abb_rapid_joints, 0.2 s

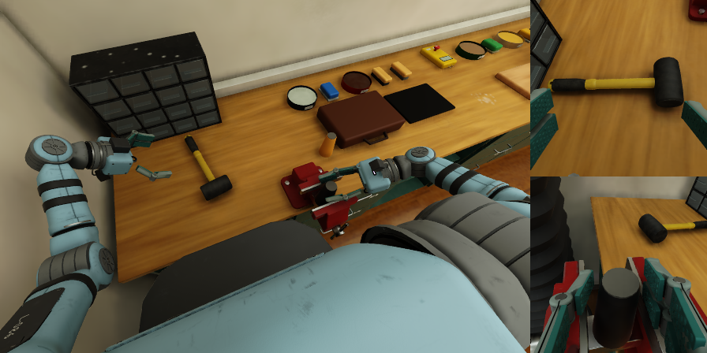R joints -26 63 90 135 -67 64, 269 -296 151, 23 88 -42, 97 -21 10, 52. L joints 38 10 73 52 -94 -72, 527 124 187, 24 -67 -70, -97 -23 -11, 120. Torso joints 477. Camera 82 -25 692, 47 -19 -87, -37 -93 0
T_ROB_R: MoveAbsJ [-25.9,62.8,89.9,135.5,-67.2,64.5], vmax, fine, tool0;
T_ROB_R: g_MoveTo 51.5;
T_ROB_L: MoveAbsJ [38.2,9.8,73.2,51.5,-94.2,-72.2], vmax, fine, tool0;
T_ROB_L: g_MoveTo 120.0;
Set_torso [477.4];

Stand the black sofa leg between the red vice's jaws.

T_ROB_R: g_MoveTo 59.6;
